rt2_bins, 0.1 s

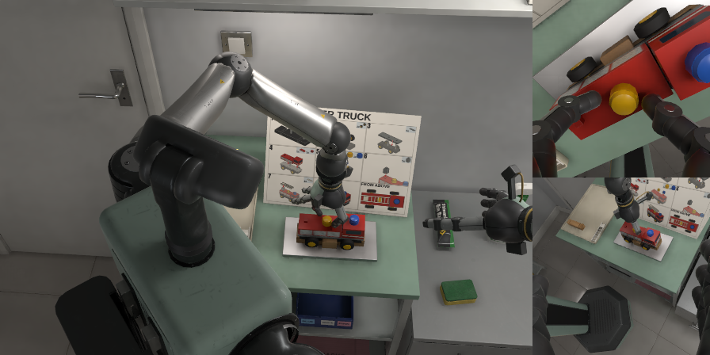R 549 -108 511, -9 78 -61, 97 -8 -24, 126, tips 0 -75 145, 23 74 147, 0 74 147, -23 74 147. L 533 253 105, 0 1 -100, 22 -98 -1, 35, tips 0 28 145, 23 -100 131, 0 -25 147, -23 -98 133. Base. Camera -109 -486 1443, 34 54 -77, 83 -56 -3

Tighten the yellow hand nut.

0 128 128 128 128 128 128 0 128 128 128 128 128 128 128 128 128 128 128 128 128 128 128 128 128 170 183 128 128 128 128 127 127 128 128 128 128 128 128 128 128 128
